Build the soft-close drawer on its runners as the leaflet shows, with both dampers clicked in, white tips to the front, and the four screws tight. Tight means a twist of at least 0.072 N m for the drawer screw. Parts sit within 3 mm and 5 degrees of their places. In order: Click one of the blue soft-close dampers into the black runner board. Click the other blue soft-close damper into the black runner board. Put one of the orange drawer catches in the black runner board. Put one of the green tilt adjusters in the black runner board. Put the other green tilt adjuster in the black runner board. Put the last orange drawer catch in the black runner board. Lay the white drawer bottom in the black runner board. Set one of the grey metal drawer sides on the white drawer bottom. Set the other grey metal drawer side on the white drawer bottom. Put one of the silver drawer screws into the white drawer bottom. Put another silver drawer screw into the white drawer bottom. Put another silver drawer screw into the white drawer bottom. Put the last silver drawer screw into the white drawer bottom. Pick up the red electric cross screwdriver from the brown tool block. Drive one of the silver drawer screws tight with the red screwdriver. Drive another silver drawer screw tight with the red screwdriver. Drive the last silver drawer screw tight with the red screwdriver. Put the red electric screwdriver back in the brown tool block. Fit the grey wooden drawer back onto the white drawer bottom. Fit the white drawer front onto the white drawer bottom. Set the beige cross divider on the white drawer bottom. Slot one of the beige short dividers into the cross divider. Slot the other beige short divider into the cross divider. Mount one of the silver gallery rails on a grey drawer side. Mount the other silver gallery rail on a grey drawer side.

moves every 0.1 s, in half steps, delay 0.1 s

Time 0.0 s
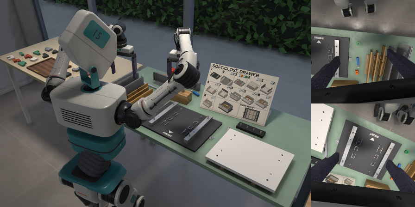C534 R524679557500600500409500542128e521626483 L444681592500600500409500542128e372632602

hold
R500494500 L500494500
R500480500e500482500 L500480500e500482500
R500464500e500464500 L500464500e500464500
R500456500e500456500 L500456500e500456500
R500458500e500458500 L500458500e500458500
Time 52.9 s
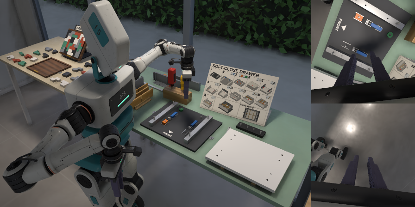C534 R453708413500600500482500402025e383662395 L529708576500600500506500600038e498661641

B443501487
B441501486
B442501486
B447500487
L500500500 B455500490
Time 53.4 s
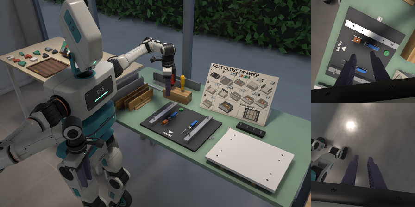C534 R419708425500600500477500403025e349662410 L503708584500600500511500599038e476661651

B466500492
B479500495
B492500498
hold
hold
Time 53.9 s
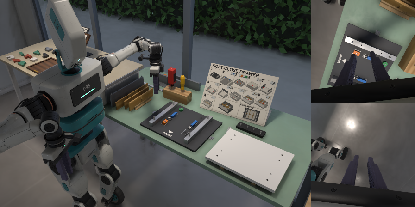C534 R401708432501600499474500403025e331662419 L489708589501600500513500599038e464661656

hold
hold
hold
hold
L499504518500496500513
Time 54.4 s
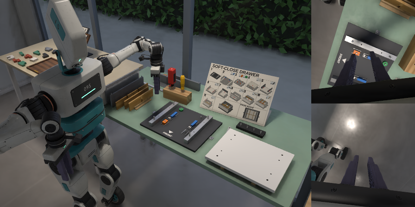C534 R402708432500600500474500403025e331662419 L490708588500600500513500599038e465661656

L499508541501492498500
L500512567499488497500
L498516587500484496500
L497520600502480497500
L497522603502478497500
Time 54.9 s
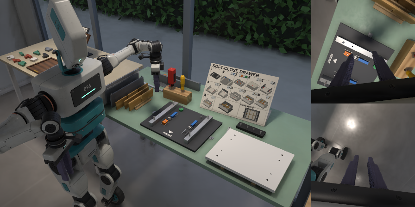C534 R402708432500600500474500403025e331662419 L490710602502600500504500600051e454669664

L496522605500478496500
L497522607502480497500e411528529
L497520607502480497500e412502523
L498520606503478495500e413486518
L498520606503478495500e412474515
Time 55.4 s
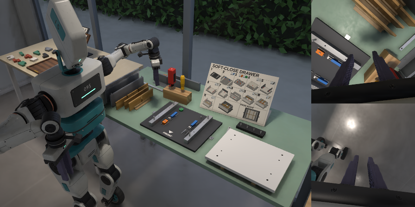C534 R402708432500600500474500403025e331662419 L489716631505600500484500599051e430678673

L498520606503480495500e423462508
L498520606503480495500e435458504
L498520606503478495500e444472500
L497520607503478495500e457494498
L500520607503480495500e469502498
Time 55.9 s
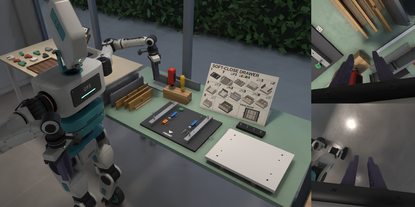C534 R402708432500600500474500403025e331662419 L488722661509600504465500594051e410670675

L497522607502480497500e485504498
L498520606504478498500e491502499
L496522605505478496500e494504499
L496522605505478496500
L497520607505478496500
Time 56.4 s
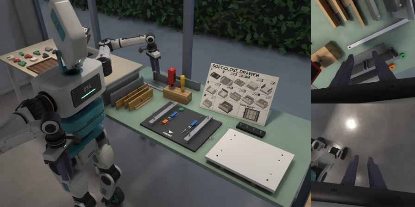C534 R402708432500600500474500403025e331663419 L487728690511599508447500585051e406671674

L500520607505480496500
L498522606505480496500
L499524604503480495500
L500532602503480495500
L500544595504480498500
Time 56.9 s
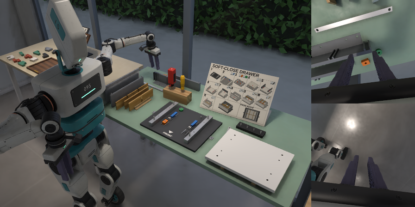C534 R402708432500600500474500403025e331662419 L486734720513598512431500572051e412671675

L500560574504484498500
L502570552504490498500
L503562530503494499500
L506544510
L504522500
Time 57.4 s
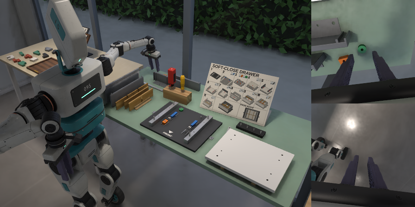C534 R402708432500600500474500403025e331662419 L485749738513598515422500563051e425676674

hold
hold
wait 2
L503500499
hold
hold
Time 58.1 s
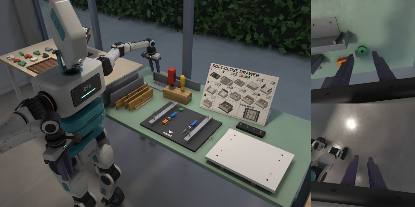C534 R402708432500600500474500403025e331662419 L486752738513598516422500563051e425677674

L501500498
hold
hold
L502518501501500498500
L502534501
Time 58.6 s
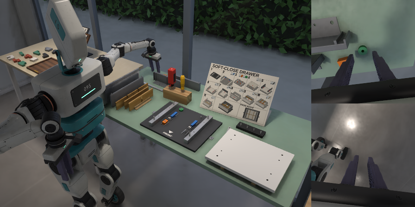C534 R402708432500600500474500403025e331662419 L486752738513598516422500563051e425677674

L502540501
L502534501
L500520500
hold
hold
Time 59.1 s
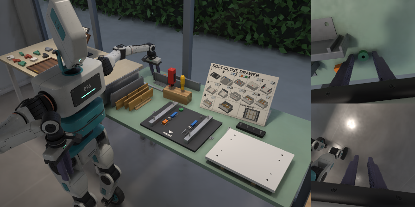C534 R402708432500600500474500403025e331662419 L486761738514598516422500563051e427681673

L500500500502500501460
L500500500502500501460
L500500500500498500460
L500500500498498499460
L500500500500500500473
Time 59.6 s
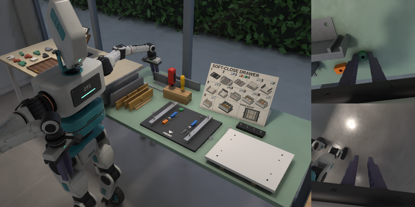C534 R402708432500600500474500403025e331662419 L486761738513598517422500562027e427681673

hold
hold
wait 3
L500482500
L500460500
L501434498
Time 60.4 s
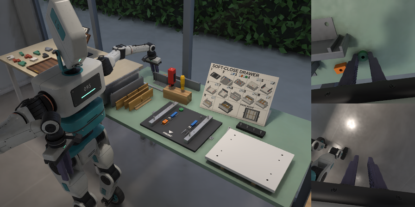C534 R402708432500600499474500403025e331662419 L486759738513598517422500562027e426680673

L500412500
L498400499
L498396499
L500394500
L503394499
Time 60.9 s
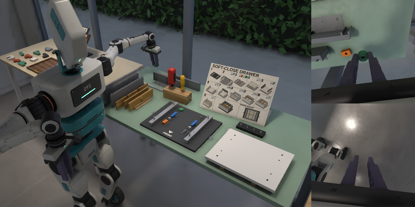C534 R402708432500600499474499403025e331662419 L486735738513598517422500562027e423671674

L503394495500502500500
L504396489500504500500
L515406471500508500500
L525418450500514500500
L536442426500522500500
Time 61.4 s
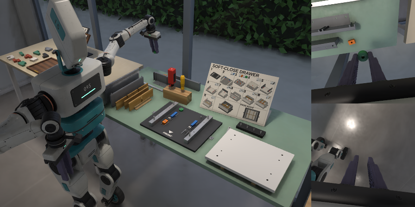C534 R402708432500600499474499403025e331662419 L487707735514598516424500565027e426660674

L543466412499526502500
L547486405497528501500
L547498400498530499500
L548502398498530499500
L547502400497530501500
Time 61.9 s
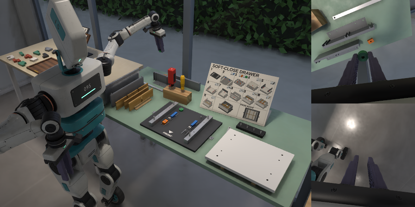C534 R402708432500600499474499403025e331662419 L499698711517598514442499581027e424659674

L548502398497530501500
L547502400498530499500
L547500400498530499500
L547500400497530501500
L547500400499530502500e548512489
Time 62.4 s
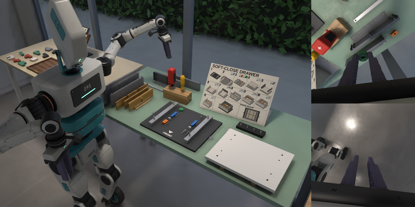C534 R402708432500600499474500403025e331662419 L512698684520598508467499594027e429661673

L546500402500530500500e549514487
L546500402500530500500
L546500402498530499500
L546502402498528499500
L546500402500528500500
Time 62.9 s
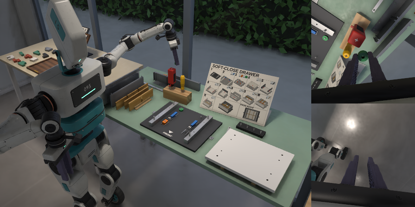C534 R402708432500600499474500403025e331663419 L525698657521598502495499600027e444664669

L546500402500530500500
L546500402498530499500
L546500402498528499500
L546500402500528500500e568510447
L546500402501530498500e563504444
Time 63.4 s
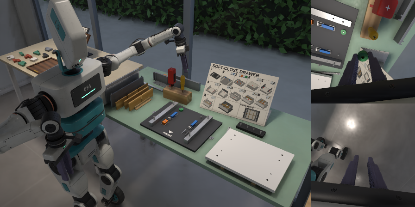C534 R402708432500600499474499403025e331663419 L538698629520598495522500597027e463668658

L545500401501530498500e559502440
L545502401500528500500e557502434
L546504402498528499500
L543518407499528497500
L539538414499526497500
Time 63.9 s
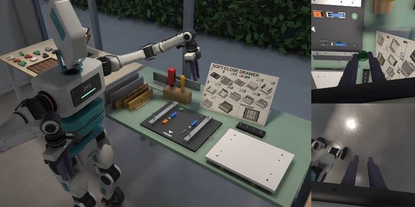C534 R402708432500600499474500403025e331662419 L550698602518598490549500587027e480669639

L532566433501520498500
L522588455501512498500
L511602477498506499500
L504606493
L500606500
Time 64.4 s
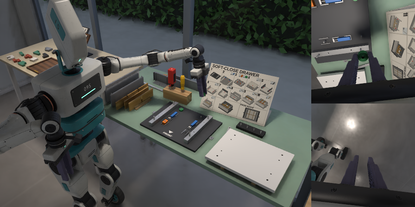C534 R402708432500600500474500403025e331662419 L558718586517598488562499578027e485676630

L500604500e485530517
L499600502
L499592502
L500570500
L500544500
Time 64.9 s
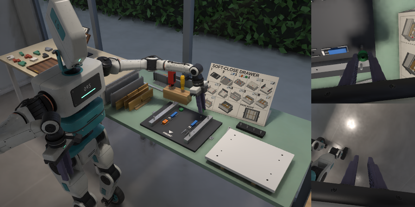C534 R402708432500600500474500403025e331662419 L558746586517598487562500578027e482685633

L500520500
L500506500
hold
hold
L498502499
L497506498
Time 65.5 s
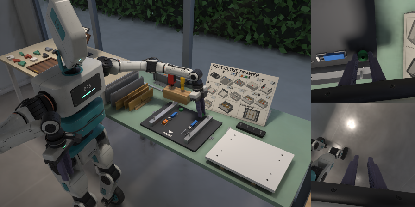C534 R402708432500600500474500403025e331662419 L558752586517598487562500578027e481687633

L496508500
L496510500
L498512499
L500512500
L500510500
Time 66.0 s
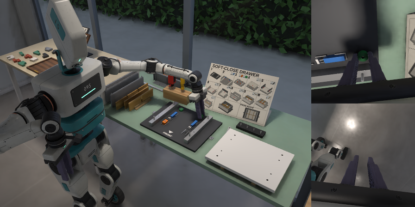C534 R402708432500600500474500403025e331662419 L557755586517598487562499578027e481688633

L500510500
L500512500
L500512500
L500508500
hold
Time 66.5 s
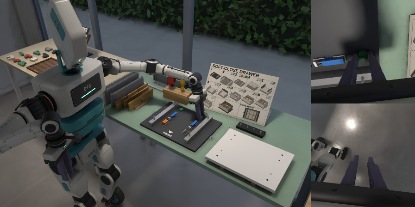C534 R402708432500600500474500403025e331662419 L557757586517598487562500578027e481689632

hold
L500502500500502500515
L500500500500502500510
L500500500500500500500
hold
hold
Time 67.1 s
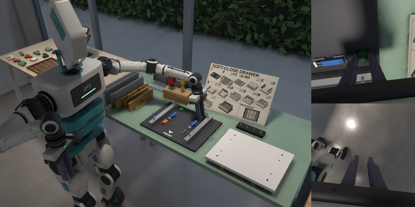C534 R402708432500600500474500403025e331662419 L557757586517598487563500578033e481689633

hold
hold
L500482500
L496460500
L481438500502508501500
L462424501503516502500
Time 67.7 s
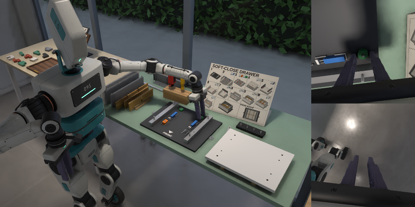C534 R402708432500600500474500403025e331662419 L557753586517598487563500578037e481688633

L441424502505526503500
L424430504507534504500
L414436505509538505500
L407440503509540505500
L407444503509540505500
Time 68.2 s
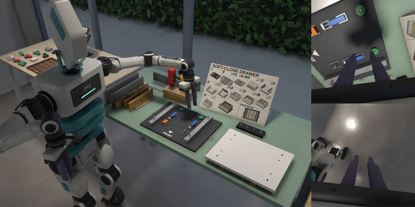C534 R402708432500600500474500403025e331662419 L540734586512599489581497559037e476681643

L407444503509540505500
L407442503508540507500
L406442505508540507500
L406444505508540507500
L407446503509540508500e494478510
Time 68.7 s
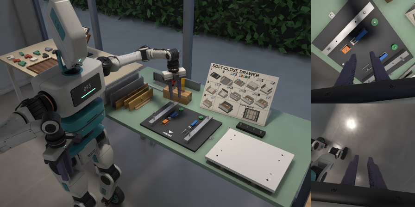C534 R402708432500600500474500403025e331662419 L514718587506600493597496525037e470675651

L412452504509538505500e495484504
L419462503509534505500e500488504
L441486502506526506500e496492502
L467502501502516504500e494498506
L483508502
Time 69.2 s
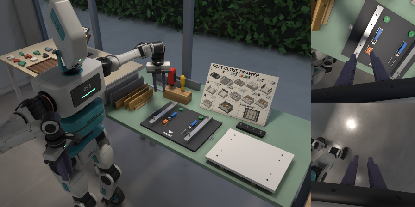C534 R402708432500600500474500403025e331663419 L493707588502600500600498493037e468670653

L495504501501502503500
hold
L501500498
B501500501
B501500509
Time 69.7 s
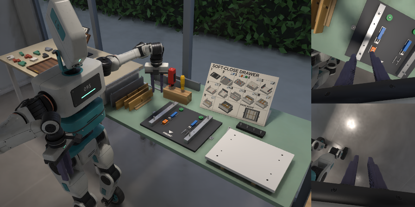C534 R402708432500600500474500403025e331662419 L491708589500600500599500490037e468671654

B500500524
R502500501 B499500541
L498500503 B500500555
R502500501 B500500563
B500500565
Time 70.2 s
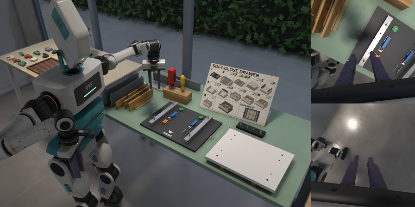C534 R415708436500600500486500401025e347662414 L485708602500600500600500501037e456670664

L500500500 B500500562
B500500554
B500500542
B500500527
R498500499 L501500498
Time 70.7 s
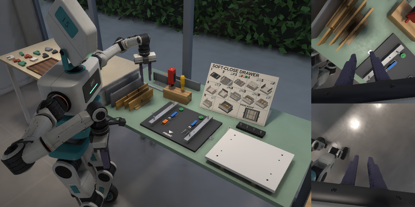C534 R440708447500600500507500400025e377662412 L472708625500600500597500523037e429670679

hold
L501500498
hold
hold
hold
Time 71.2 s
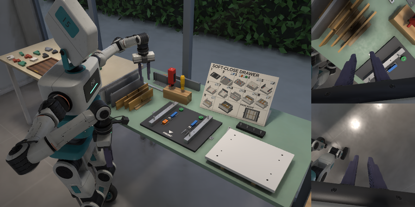C534 R441708448500600500509500400025e379662412 L471708626500600500597500524037e427671679

L501500503500500500519
L504504516502504501500
L509510536504508500500
L517518561507512500500
L524524581507516500500
L527528592509520501500
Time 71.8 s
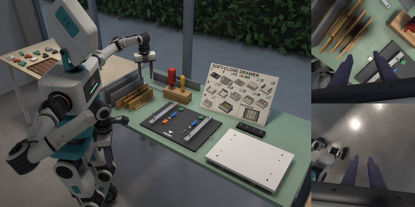C534 R441708448500600500509500400025e379662412 L473710634500600503598500519056e423670681

L528530598512522500500
L530528599512522500500
L532528600510520499500
L532528600510520499500
L531528602513522498500
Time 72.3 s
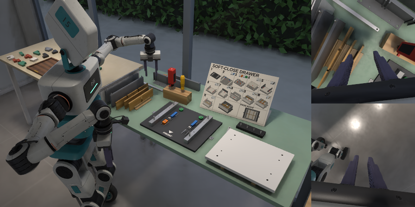C534 R441708448500600500509500400025e379662412 L481718660500599511600500499056e414668684

L532528600513522498500
L532528600511522497500
L533528598511522497500
L533528598512520495500
L533528598510520494500
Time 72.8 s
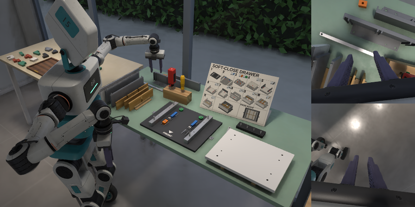C534 R441708448500600500509500400025e379662412 L489726688504598521598500479056e412667684

L534528599510522494500
L534528599510522494500
L534530596511522493500
L535534595511522493500
L532540591510520494500
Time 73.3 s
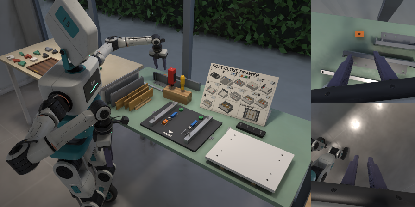C534 R441708448500600500509500400025e379662412 L497734715513595527591500460056e415670684

L529552577509516496500
L524560558508512495500
L516554532505508496500
L508540514504504498500
L503522502
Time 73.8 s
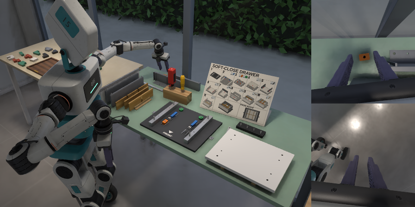C534 R441708449500600500509500400025e379662412 L503747734519593531585500447056e423676681

L503508499
hold
hold
L501516498500498500500
L500534496500496500500e506504497
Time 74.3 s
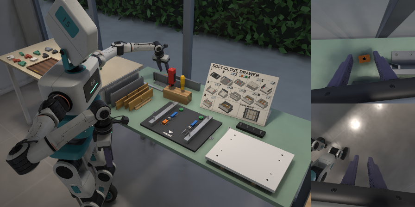C534 R441708448500600500509500400025e379662412 L504750734520593532585500447056e423677680

L500540496e509506496
L500534500498498499500e508508495
L500522500
hold
hold
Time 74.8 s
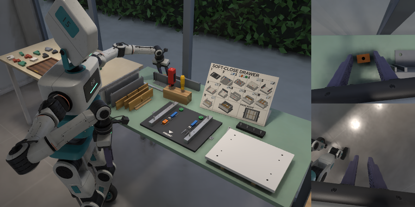C534 R441708449500600500509500400025e379662412 L504759734519593532586500449056e426679679

L500498500500500500460
L499500502500500500460
L499500502500500500460
L500500500500500500460
L500500500500500500467
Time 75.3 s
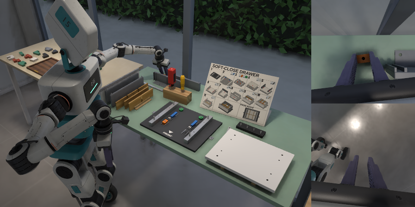C534 R441708448500600500509500400025e379662412 L504759734519593532586500449033e426679679

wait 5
L500482500
L500458500
L500432500
L501412498
L500400500
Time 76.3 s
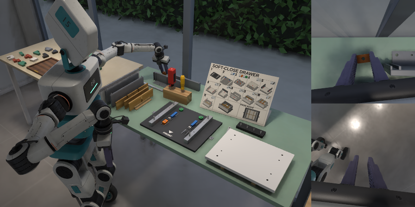C534 R441708448500600500509500400025e379662412 L504750734520593532586499449033e424676680

L498396499
L499394502
L500394500
L500394496
L503396488502502501500
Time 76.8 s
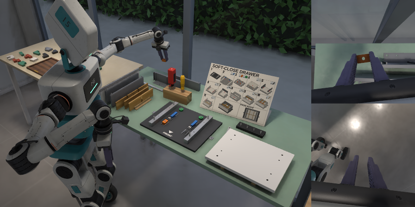C534 R441708448500600500509499400025e379662412 L504721734520593531586499449033e424671681

L508406467502510501500
L510418443502516501500
L514442420500522500500
L517468403499526502500
L518488395499528502500
